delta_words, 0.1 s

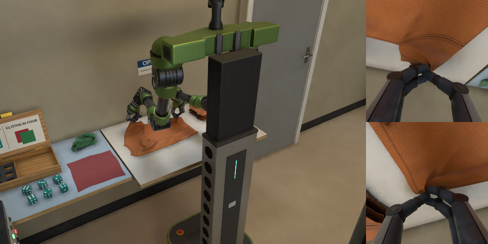R -52 1133 1956, -12 97 19, -96 -6 -29, 0, tips 0 -2 140, 12 8 145, -12 1 142. L -350 1091 1829, -17 92 34, -81 7 -59, 0, tips 0 2 140, 12 -5 143, -12 -5 143. Base. Camera 1981, -1 52 85, 100 1 0

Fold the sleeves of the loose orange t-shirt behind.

R right 7 up 6 near 10 tipaway 3 tipleft 2t500517490i500479489m500487493 L right 16 up 14 near 26 tipaway 2 tipleft 1t500483489i500515492m500516491 B500500500
